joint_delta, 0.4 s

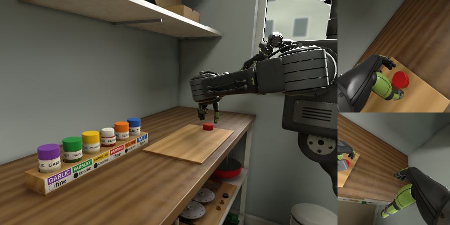R joints 87 78 -60 113 -101 85 -147, 453 -369 255, 0 -1 -100, 100 0 0, 96, tips 15 -12 123, 21 106 124, 4 106 125, -13 107 122, -28 104 102. L joints 77 -6 -85 71 41 -80 73, 539 -142 63, 0 0 -100, -100 10 0, 71, tips 15 -4 124, 24 -90 126, 7 -90 125, -10 -40 66, -21 -39 59. Torso joints 421. Base. Camera -132 811 333, 69 -69 -21, -70 -71 2

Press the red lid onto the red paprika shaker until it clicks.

L496502499501497502501498t500497500i500502500m500503500r500499499l500499500 B500500500
